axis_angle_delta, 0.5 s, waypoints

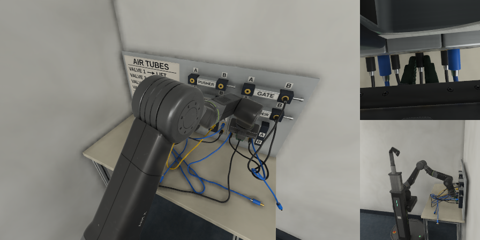R -145 -682 909, 0 -41 -91, -100 0 0, 13. Base. Head -63 37. Camera -132 -81 1416, 36 -71 -60, -89 -45 0

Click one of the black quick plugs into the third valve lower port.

position: 0.0 0.2 0.0; rotation: -0.47 0.27 -0.84 0.6; gripper: 3.4
base: 0.0 0.0 0.0
head: 0.1 0.0
